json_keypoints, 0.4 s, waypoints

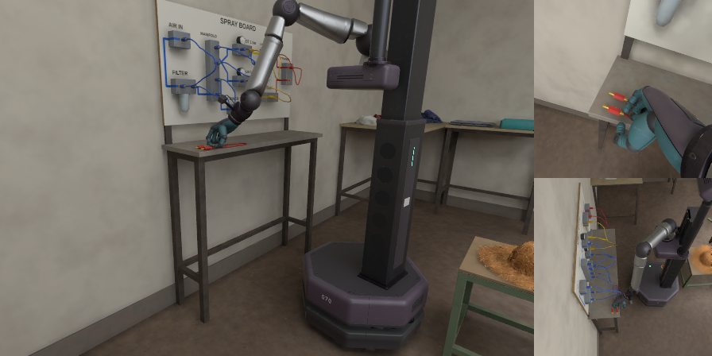R 400 517 786, -1 39 -92, 100 2 0, 10, tips 18 29 107, 18 65 107, 6 43 74, -10 40 66, -21 40 59. Base. Camera -649 1198 996, 71 -66 -25, -68 -74 2
{"arm": {"points": [401.4, 470.4, 896.9, 384.9, 516.2, 786.2, 415.2, 516.9, 786.2], "thumb": [17.6, 29.0, 106.8], "index": [17.5, 65.2, 107.3], "middle": [6.5, 43.4, 74.5], "ring": [-9.6, 39.8, 66.3], "little": [-21.1, 39.6, 59.1]}, "base": [0.0, 0.0, 0.000]}

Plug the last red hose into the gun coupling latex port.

{"arm": {"points": [412.5, 470.3, 889.2, 396.0, 516.3, 778.5, 426.6, 517.0, 778.4], "thumb": [18.1, 28.8, 106.8], "index": [17.5, 64.9, 107.2], "middle": [6.5, 43.5, 74.2], "ring": [-9.7, 39.9, 65.7], "little": [-20.7, 39.6, 58.4]}}
